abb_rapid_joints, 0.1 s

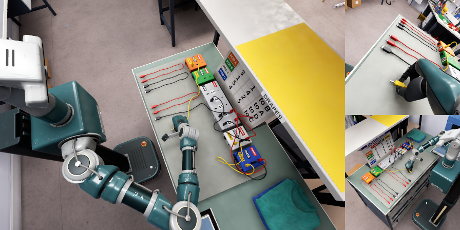R joints 78 50 -105 112 98 -38 -31, 407 -42 846, -10 2 -99, 11 99 1, 2, tips 15 35 124, 16 60 125, 7 45 63, -10 43 56, -22 42 51. Torso joints 704. Base. Camera 330 -315 1723, 9 37 -92, 93 -36 -5
MoveAbsJ [77.9,50.2,-105.2,111.9,97.7,-38.4,-31.2], vmax, fine, tool0;
g_MoveTo 2.0;
Set_thumb [15.4,35.5,124.2];
Set_index [16.2,60.2,125.4];
Set_middle [6.7,44.7,63.0];
Set_ring [-10.1,43.0,56.0];
Set_little [-21.9,42.0,50.9];
Set_torso [704.5];
Set_base [0.0,0.0,0.0];

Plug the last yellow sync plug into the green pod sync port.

MoveAbsJ [77.9,50.2,-105.3,111.9,97.7,-38.4,-31.3], vmax, fine, tool0;
g_MoveTo 4.8;
Set_thumb [15.4,33.5,124.2];
Set_index [16.2,63.2,125.4];
Set_middle [6.7,44.7,62.9];
Set_ring [-10.2,43.2,55.8];
Set_little [-21.3,41.1,51.6];
